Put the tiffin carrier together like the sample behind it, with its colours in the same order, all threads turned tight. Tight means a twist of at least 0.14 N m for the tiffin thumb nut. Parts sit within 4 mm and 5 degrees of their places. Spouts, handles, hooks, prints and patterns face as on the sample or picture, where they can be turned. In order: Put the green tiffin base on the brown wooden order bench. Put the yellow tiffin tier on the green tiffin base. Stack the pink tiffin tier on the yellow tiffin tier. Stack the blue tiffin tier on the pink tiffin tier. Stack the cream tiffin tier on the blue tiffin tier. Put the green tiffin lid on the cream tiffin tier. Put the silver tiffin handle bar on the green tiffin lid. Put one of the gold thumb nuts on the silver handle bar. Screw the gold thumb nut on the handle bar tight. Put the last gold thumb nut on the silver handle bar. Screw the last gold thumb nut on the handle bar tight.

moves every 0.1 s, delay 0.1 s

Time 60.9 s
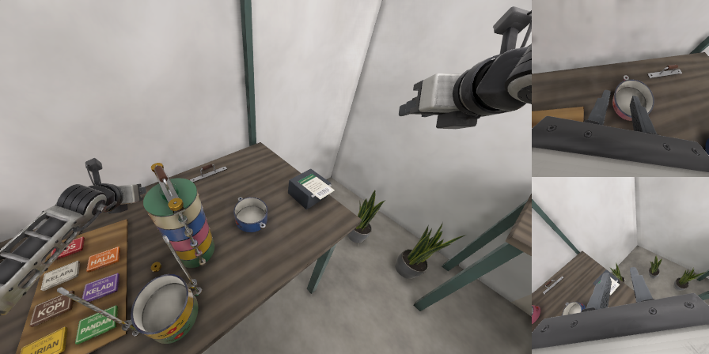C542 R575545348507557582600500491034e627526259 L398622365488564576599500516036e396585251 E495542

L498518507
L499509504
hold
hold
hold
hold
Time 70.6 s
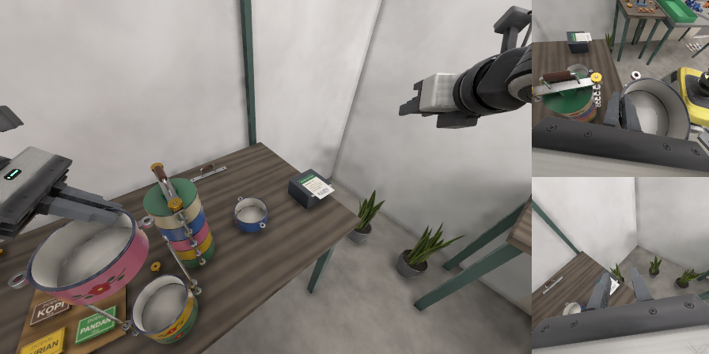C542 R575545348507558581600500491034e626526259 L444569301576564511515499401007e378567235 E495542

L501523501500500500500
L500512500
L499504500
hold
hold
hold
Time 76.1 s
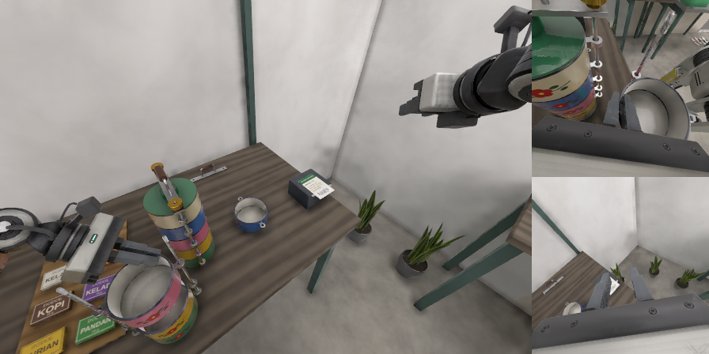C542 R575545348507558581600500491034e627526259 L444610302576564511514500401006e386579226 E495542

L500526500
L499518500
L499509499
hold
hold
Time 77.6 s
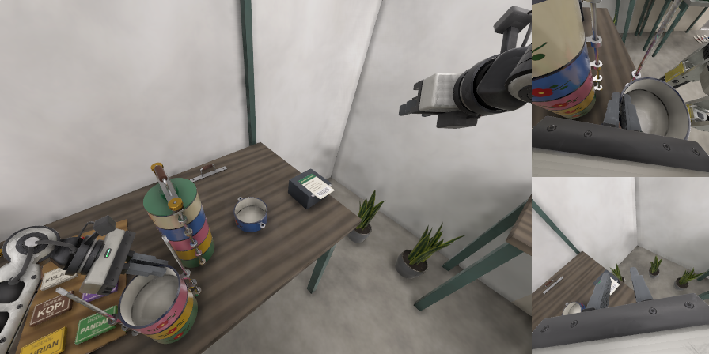C542 R575545348507558581600500491034e627526259 L444617302576564511515500401006e408598226 E495542

R500502496500504500500 L501500500500500500528
R501504491500509500500
R502506487500514500500
R502508485500517500500 L500498500
R502509483499519500500 L500487500
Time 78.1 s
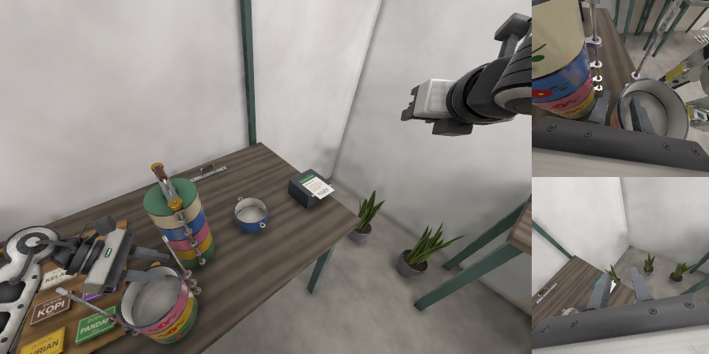C542 R576548342525558578595500469034e625525263 L444616302576564511515500401034e408598226 E495542

R503509482499519500500 L497476500500498499500e487492502
R503509482499519500500 L483472499500493499500e480487493
R502509482500519500500 L468474498500487499500
R501509482500519500500 L460478497500483499500
R502509481499519500500e484491522 L457481497500482499500
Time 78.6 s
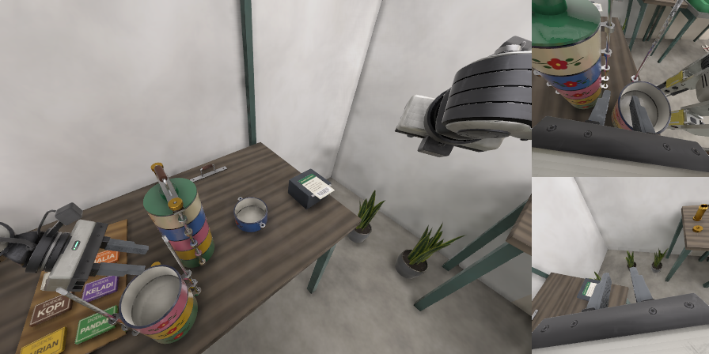C542 R577552334548558566581501441034e619521275 L433603301573563524531500405034e401593221 E495542

R501509481499519501500e484484519 L456482497500482499500
R501508481499519501500e481472515 L456482497501482499500
R501509481499519500500e478466513 L458481498501481499500
R501508481500520500500e477468512 L461480500500481499500
R501508481500520500500e478474511 L467478503500482500500
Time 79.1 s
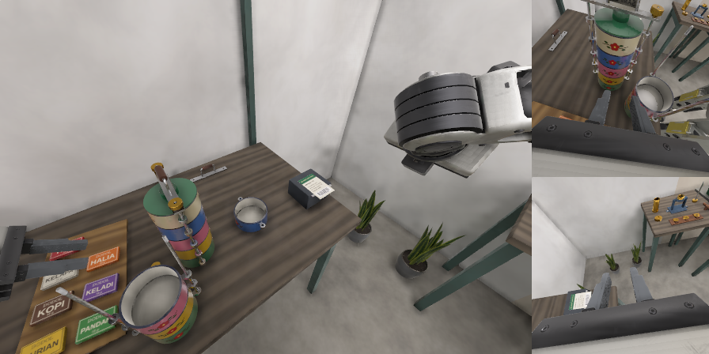C542 R577557323568559544555500416034e609507283 L410593300562562549562500422034e400591213 E495542

R501509480500519501500e480479509 L471476506501482500500
R500509480500519501500e481483509 L477473508501481499500
R500509480500519501500e481484508 L481470511501481499500
R500509480499519501500e480483505 L487468514501481500500
R499509480499519501500e481485504 L491466516501481500500
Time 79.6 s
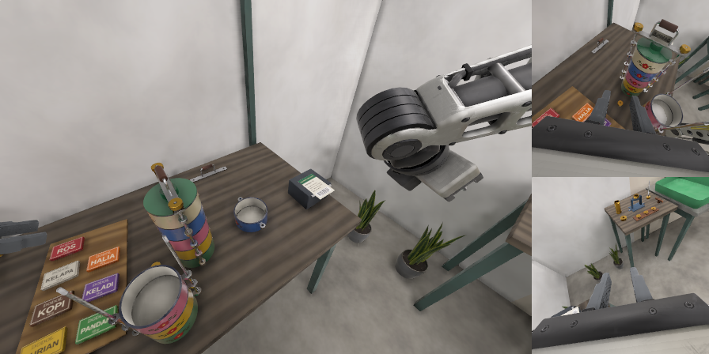C542 R578562311579560515518500402034e598497287 L397576306539560569587500451034e396588215 E495542

R499509480500519501500e486493505 L497464518501482500500
R499509480500519500500 L501462521501482499500
R499509480500519500500 L505460522501481499500
R498509481500518501500 L507459523501481500500
R499509482500518501500 L507459523501481500500e472463527
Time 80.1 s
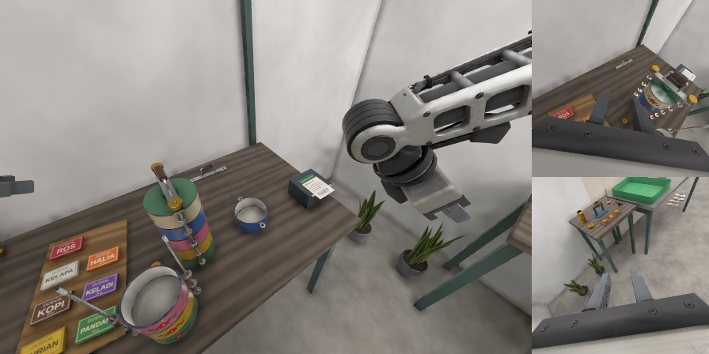C542 R577567300579560487483501401034e593497291 L399554317513559580599501483034e385578225 E495542

R499509484500518501500 L507460522501482499500e474459530
R499508488500517501500 L506464519501484499500e477455525
R500507491500515500500 L505469517501486499500e480449517
R500506493500513500500 L505472515501487500500e483446511
R500506495500512500500 L503477512501489500500e489455509
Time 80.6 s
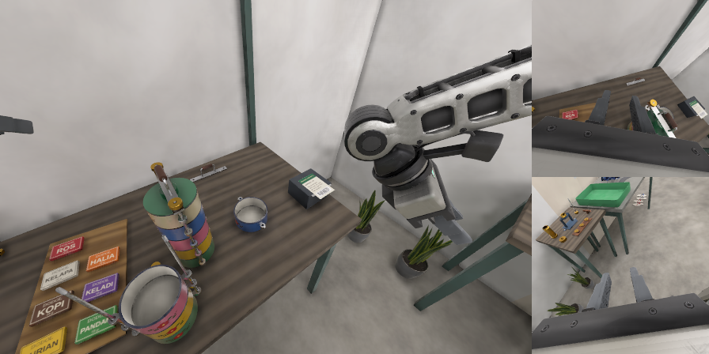C542 R576571295572561465456501410034e595500292 L402537327490558581599501511034e373551237 E495542

R500505496500511501500 L502482509501492499500e496472512
R500505497500510501500 L502485509501493499500e502492523
R501506498500512500500 L503485508500493500500e507501534
R501508499500515500500 L504485508500494500500
R501508501500518501500e510512499 L503488506501495500500
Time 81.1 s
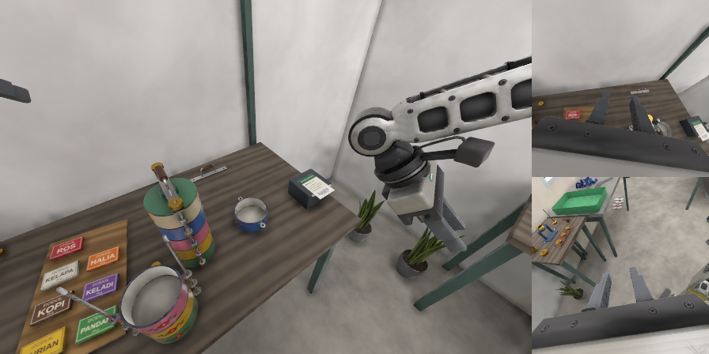C542 R577574294560561449435500424034e597503291 L403528331480557579597500524034e374545249 E495542

R502508503500519501500
R503509505500518500500
R503509508501518500500
R503509511501519500500 L500500501
R503509512500519500500
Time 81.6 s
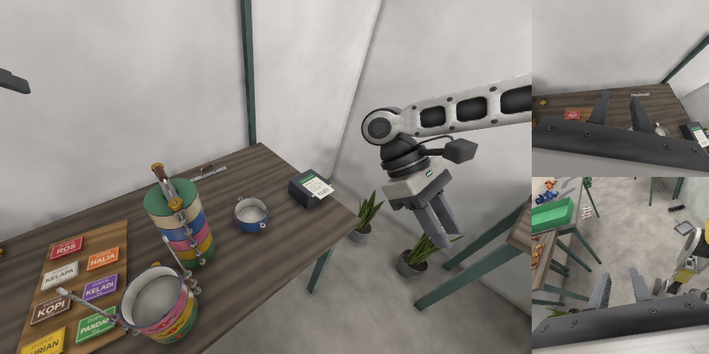C542 R578579298538562431413500451034e602510291 L403528332479557579597499526034e375545252 E495542

R504509512500518500500
R503509513501518500500
R503509514501519500500e506514500
R503509514501519500500e507516499
R504509513500518500500
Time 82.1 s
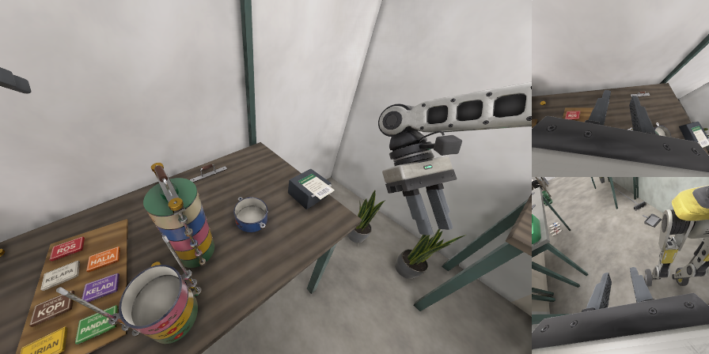C542 R580584304515562423402500481034e604516291 L403528332479557580597499526034e375545252 E495542

R503509514500518500500e504514500
R503509515501519500500e505516500
R503509515501519500500
R503509515501518500500
R503509515501518500500e504515499
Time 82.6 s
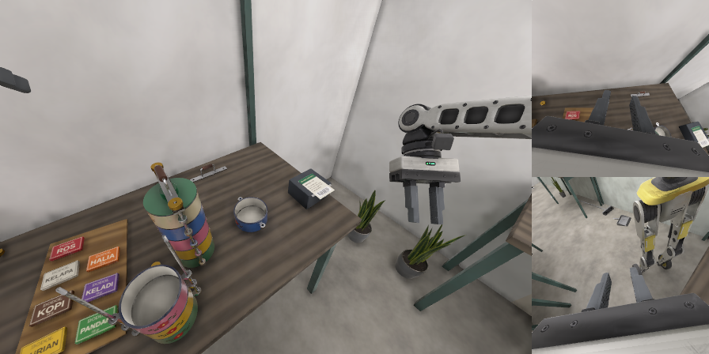C542 R582588312488563423401500516034e606523292 L403528332479557580597499526034e375545252 E495542

R503509516501519500500e505519499
R504509516500519500500
R503509516500519500500
R502509516501518500500
R503509516501518500500e503512498
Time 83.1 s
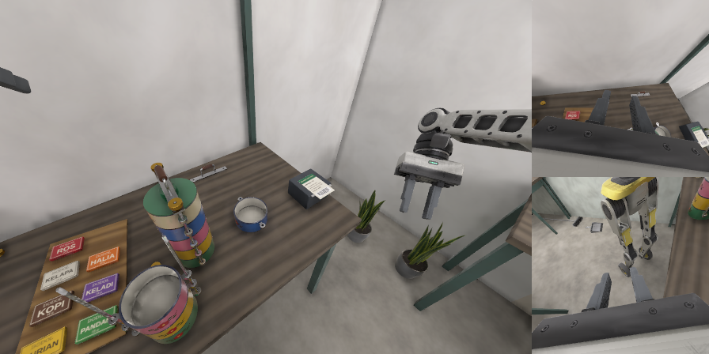C542 R583593321462563433413500549034e607531291 L403528332479557580597499526034e375545252 E495542

R504509517501519500500e502513498
R505509517500519499500
R504508517500519499500
R503508517501517500500
R503508515501516500500
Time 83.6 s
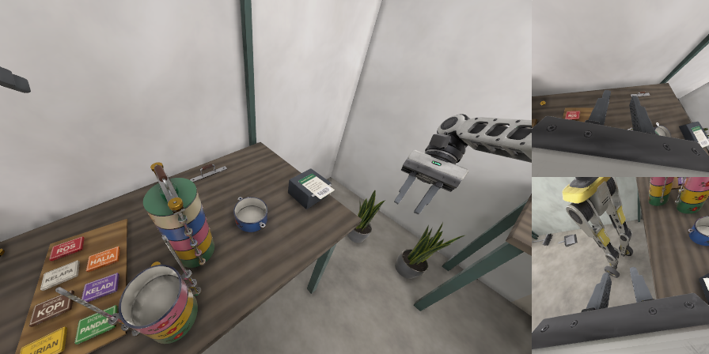C542 R586598331440564452437500578034e607537291 L403528332479557580597499526034e375545252 E495542

R503506512500513500500
R503504508500509500500
R501502505500505500500
hold
R500501501
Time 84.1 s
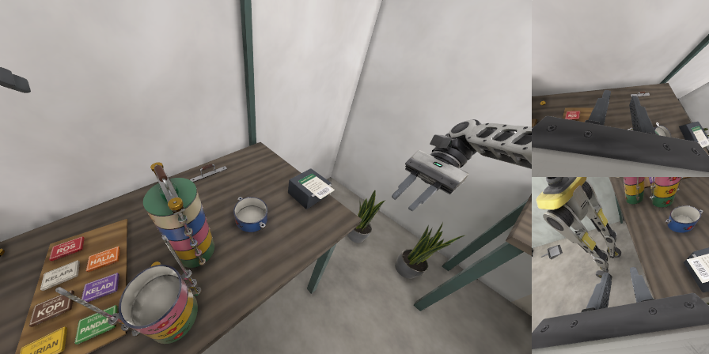C542 R587600334435564459447500585034e608539291 L403528332479557580597499526034e375545252 E495542

hold
hold
B500500503
B500500512
B500500525
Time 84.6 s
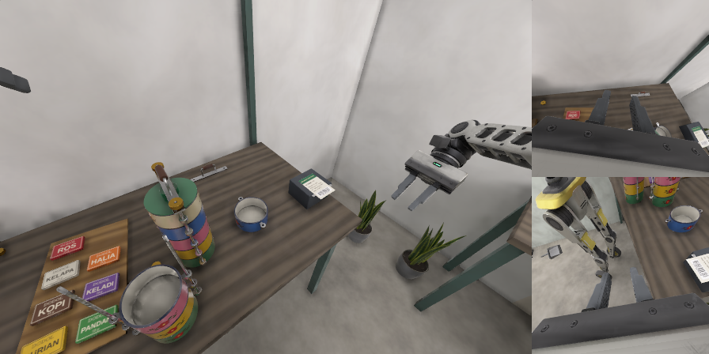C542 R587600334435564459447500585034e608539290 L403528332479557579597500526034e375545254 E495542

L499500499 B500500538
R498499501 B500500550
L499500499 B500500559
B500500567
B500500572
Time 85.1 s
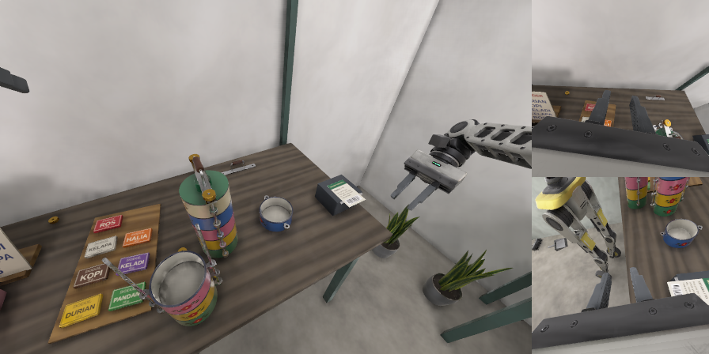C542 R586600335435564459447500585034e607539291 L403527331479557580597500526034e375545252 E495542

L499500499 B500500575
B500500575
L500500500 B500500574
B500500569
B500500562
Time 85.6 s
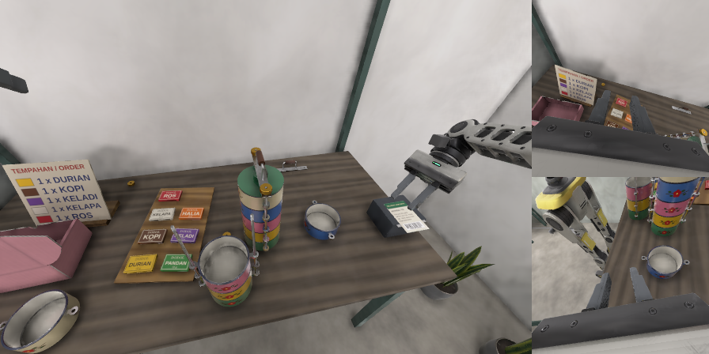C542 R586600335435564459447500585034e607539291 L403528331479557580597499525034e375545251 E495542

B500500553
B500500543
L501500501 B500500531
R501501500 B500500518
hold
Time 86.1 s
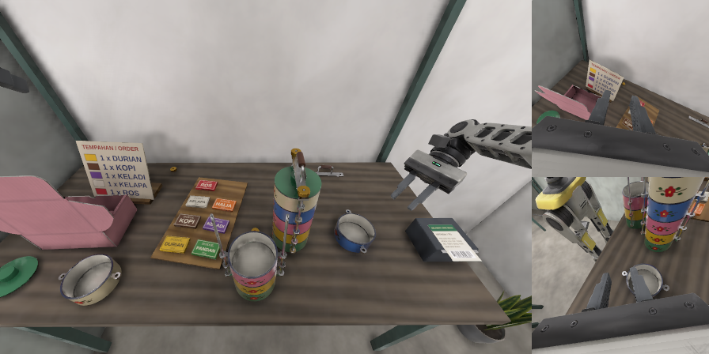C542 R586600335435564459447500585034e607539291 L403528331479557580597499525034e375545252 E495542

R501500499 L501500501
hold
hold
L500500499
hold
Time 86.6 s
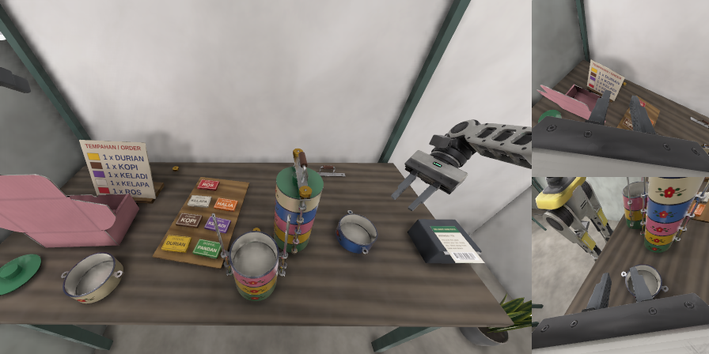C542 R587600334435564459447500585034e607539291 L403528332479557580597499526034e375545252 E495542

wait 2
R500501500 L500501500
R500506500e500506500 L500506500e500506500
R500514500e500514500 L500514500e500514500
R500521500e500521500 L500521500e500520499
R500526500e498524501 L500526500e499522496
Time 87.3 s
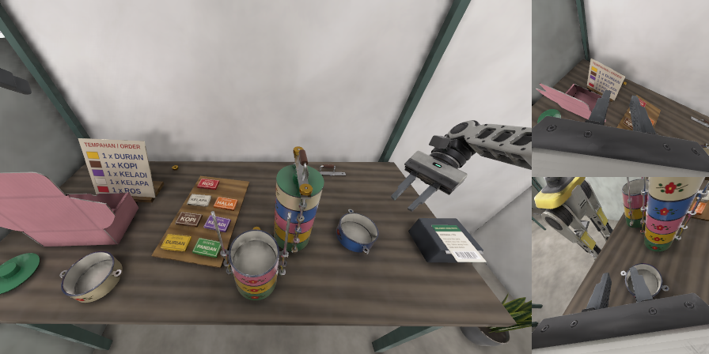C542 R587600334435564459447500585034e607540291 L403528331479557579597500526034e375545252 E495542

R500524500e498522501 L500524500e499520496
R500519500e500518500 L500519500e500518500
R500518500e501518500 L500518500e500519501
R500520500e501520500 L500519500e500520501
R500521500e500522500 L500521500e500522501
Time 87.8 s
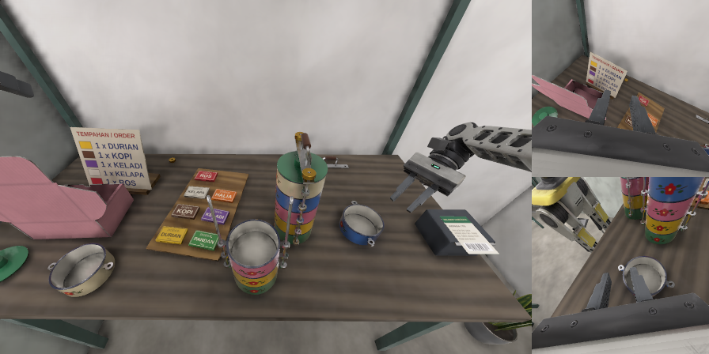C542 R586601334435564459447500585034e607541291 L403529331479557580597499526034e375546251 E495542

R500520500e500521500 L500521500e500522500
R501517500e501518499 L500517500e500519502
R501510500e502512499 L500509500e501514505
hold
R499499500
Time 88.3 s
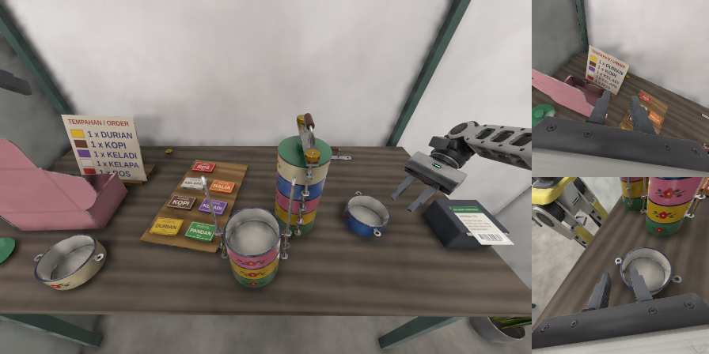C542 R587599334435564459447500585034e607539291 L403527331479557580597500526034e375545252 E495542

hold
hold
R499502500
R493508496
R486515491e509507489
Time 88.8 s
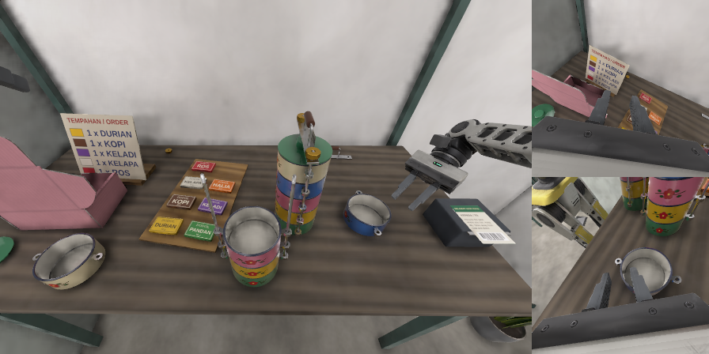C542 R585601334435564459447500585034e608539290 L403527331479557580597499526034e375545252 E495542

R482522487500501500500e511509487
R482527486e507507492
R487528490e501510497
R494525496e497515500
R498520499
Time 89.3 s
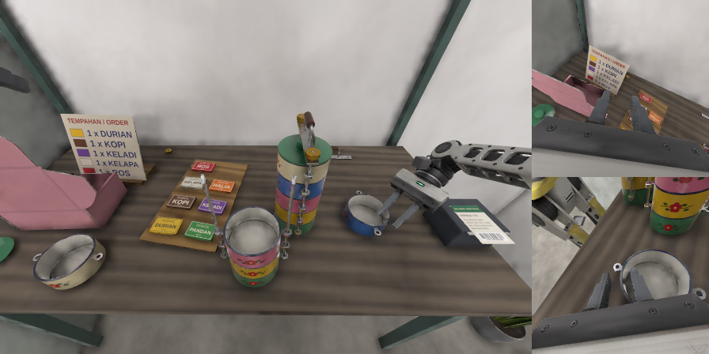C542 R578613328434564460448500585034e610545287 L403528331479557580597499526034e375545252 E495542

R499514500
R500507500
hold
hold
R500500500500500500466
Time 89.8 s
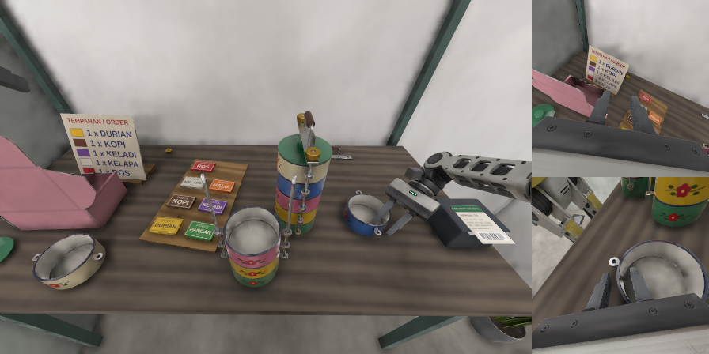C542 R578618328434564460448500585034e609547288 L403527331479557580597499526034e375545252 E495542

hold
hold
hold
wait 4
R501498500
R500487500
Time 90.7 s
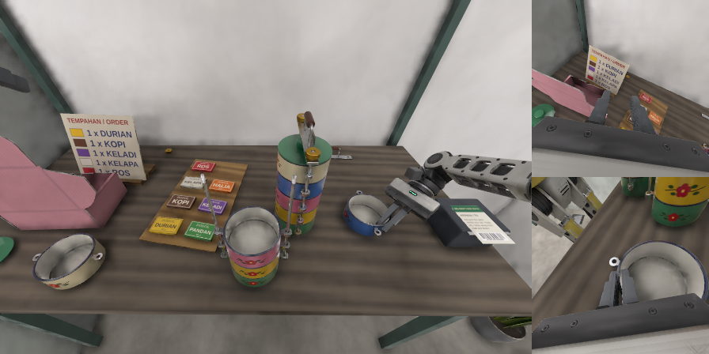C542 R578617328435564460448501585008e609547287 L403527331479557579597500526034e375545252 E495542

R500474500
R499465497501495500500
R498462494501490500500
R497468490500486500500
R497476488499483501500
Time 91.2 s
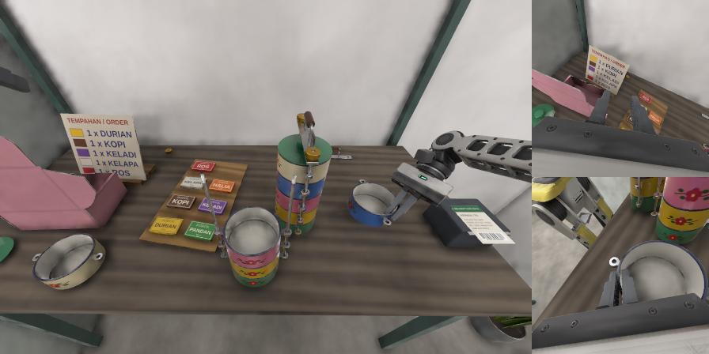C542 R577600325442565450435501576008e613539285 L403527331479557580597499526034e375545252 E495542

R496480487500481501500
R496480488500481500500
R497479488500481500500e496487505
R497479488500482501500
R497480487500482501500
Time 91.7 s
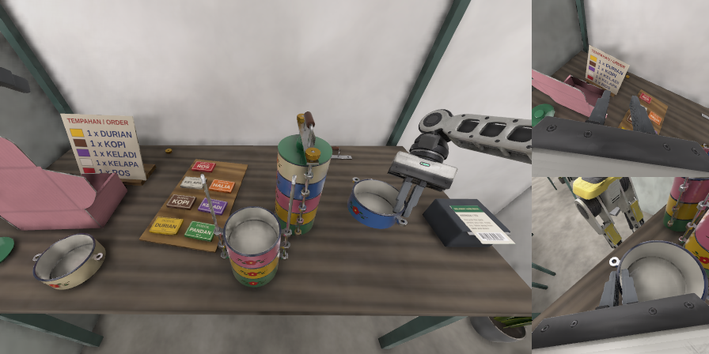C542 R575590318463564433413500549008e611534287 L403528331479557579597499526034e375545252 E495542

R497480488500481500500
R498479489500481500500
R498479489499481500500e495487504
R498480489499482500500e493478505
R497479489500482501500e491470505
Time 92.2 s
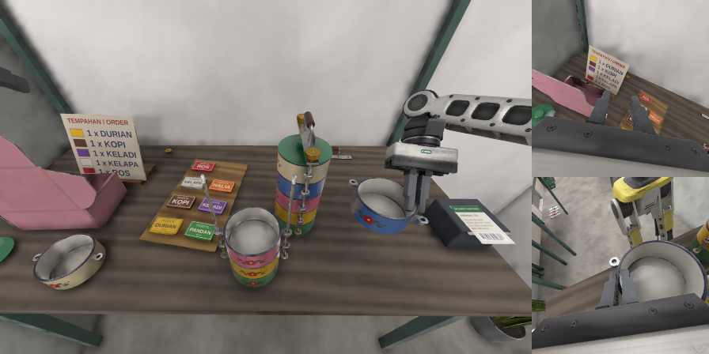C542 R574578312489564424401501516008e609527289 L403527331479557579597500526034e375545252 E495542

R497479489500482501500e489468505
R497480490500482500500e488468503
R498480491500481500500e487471503
R498479491500481500500e487472501
R498479490499482500500e487472499
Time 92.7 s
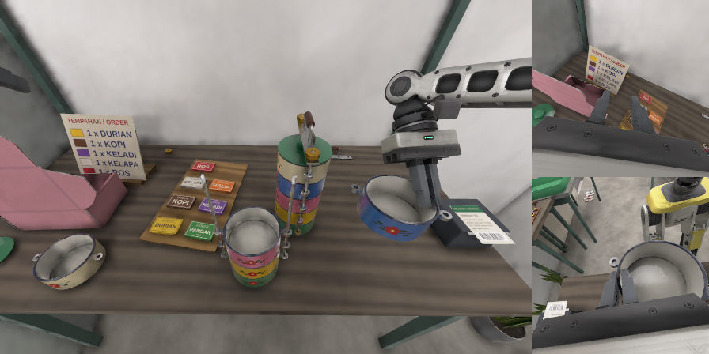C542 R573569307513564425401501484008e603511291 L403527331479557579597500526034e375545252 E495542

R497480490499482501500e487473498
R497480491500481501500e487474497
R497480492500481500500e487475495
R497479492500482500500e486476494
R497479492500482500500e487476492
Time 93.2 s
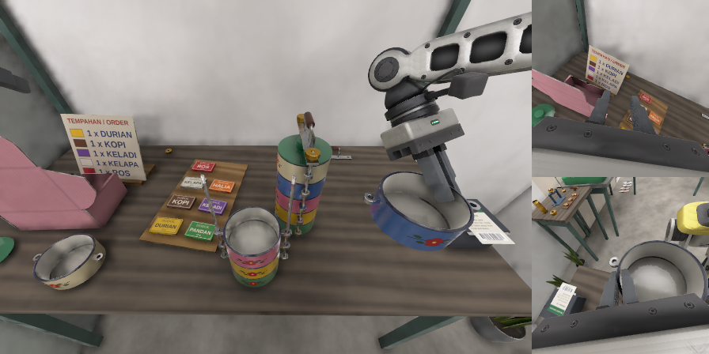C542 R571558302538564433413501451008e595496288 L403527331479557580597500526034e375545252 E495542

R497479492500482500500e487476491
R497480492499482500500e487477490
R497480493499482500500e488479489
R496480493500481500500e489479487
R496479493500481500500e490480485
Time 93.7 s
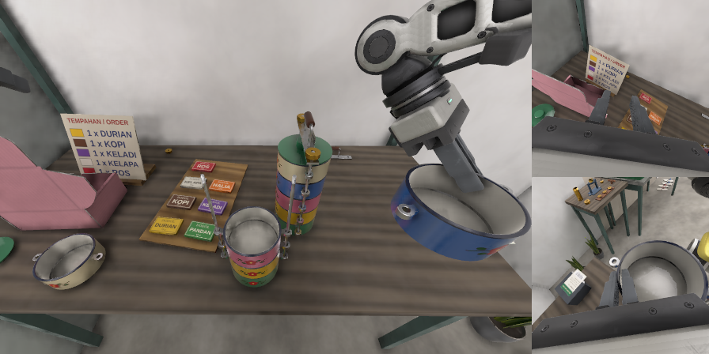C542 R570547298559564451435501424008e589484282 L403528331479557579597500526034e375545252 E495542

R496479492499482500500e491481484
R496480493499482501500e492482482
R495480493500482501500e493482481
R495480493500482500500e494484480
R495480493500482499500e495486479
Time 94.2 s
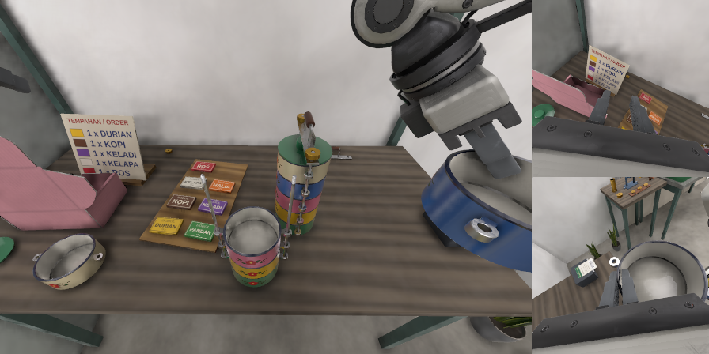C542 R567536294572564474466500406008e585474273 L403528331479557580597499526034e375545252 E495542

R495480494499482500500e497487478
R495480495499481500500e499488478
R495482497500481500500e501491481
R495485499500482500500e503495484
R495487502500482500500e505498488
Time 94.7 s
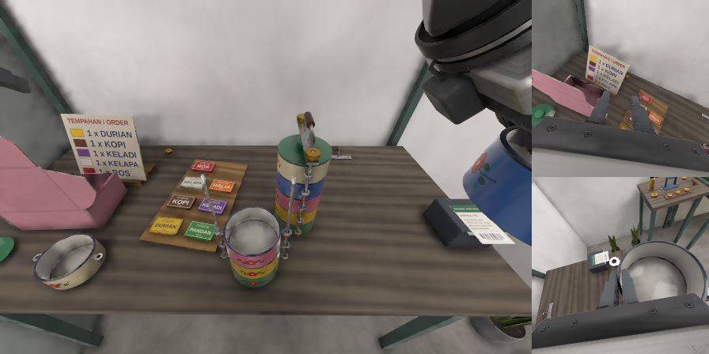C542 R565526292577564501500500400008e584469262 L403528331479557580597499526034e375545252 E495542

R495489504499482500500e506500491
R494492506499482500500
R494494508500482500500
R494496511500482500500
R495499514500481500500
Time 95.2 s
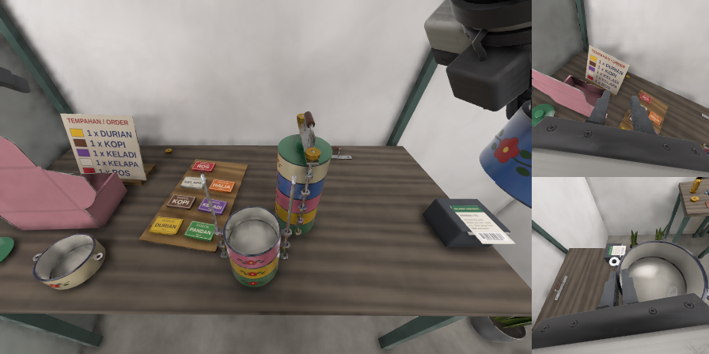C542 R561522296571564529537500407008e589470259 L403527331479557580597499526034e375545252 E495542

R495501517499481500500
R494503519499482500500
R494505521500482500500e511508504
R494507522500481500500e512509504
R494508523500481500500e514512506
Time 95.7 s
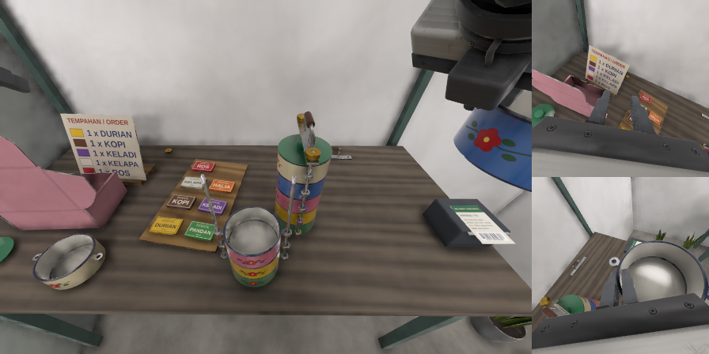C542 R558525308557564552567500426008e595475261 L403528331479557580597499526034e375545252 E495542

R494508524500482500500e514514507
R494508523500482500500e516517509
R493508523500481500500e519523513
R493509523500481500500e519524511
R494509523500482500500
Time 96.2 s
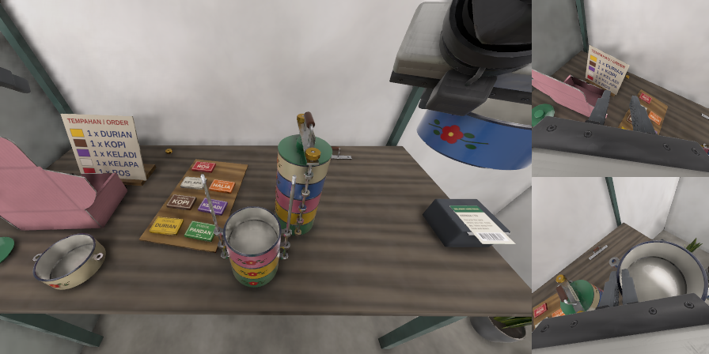C542 R555530321535564568589500454008e604485267 L403527331479557580597500526034e375545252 E495542

R494508522500482499500
R493508522500481499500
R493508522500481500500
R493508522500482500500
R493508521500482500500
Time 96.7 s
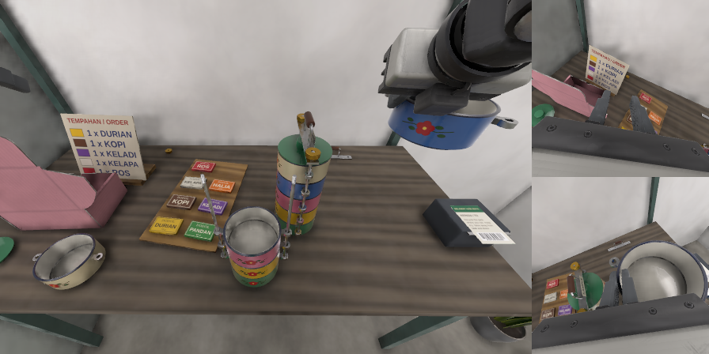C542 R552534332513564576599500484008e613497267 L403527331479557580597499526034e375545252 E495542

R493508520500482500500
R494507518500483500500
R495506516500485500500
R496504512500489500500
R497502508500493500500e502502498
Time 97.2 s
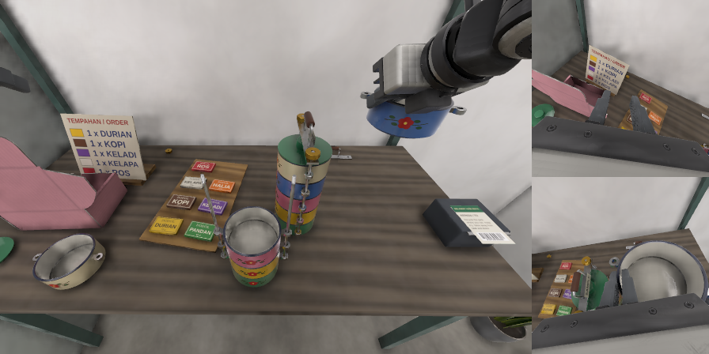C542 R548538341489564576599500514007e618506267 L403527331479557580597500526034e375545252 E495542

R498501504
hold
R500500499501500499500
hold
hold
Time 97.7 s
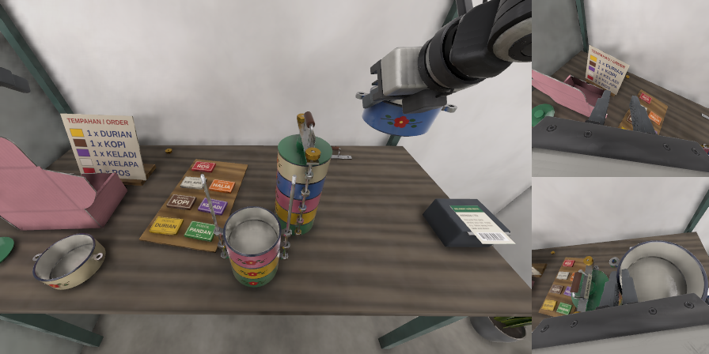C542 R548538342488564576599500515007e618506266 L403527331479557580597499526034e375545252 E495542

hold
hold
hold
R499500499
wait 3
B497500498
B488500494
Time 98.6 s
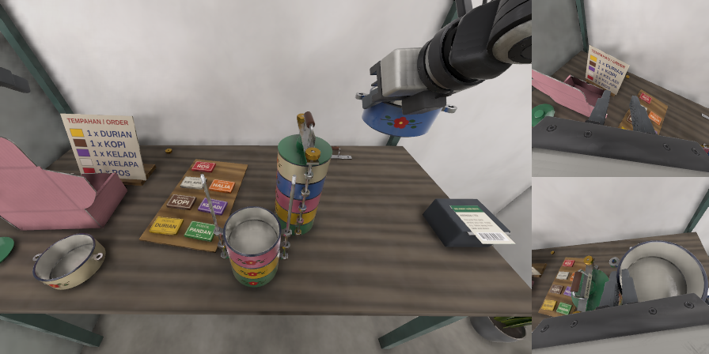C542 R548538342488564576599500515007e618506266 L403528331479557579597500526034e375545252 E495542

B474500488
B461501481
B451501475
R501499499 B444501472
R501499499 L501500500 B439502470
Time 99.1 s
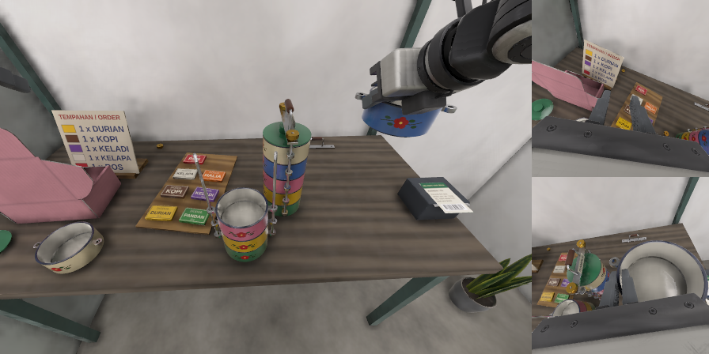C542 R548538342488564576599500515007e618506266 L403528331479557579597500526034e375545252 E495542

B437502469
B439502470
B445501473
R500500501 B453501476
B464501481
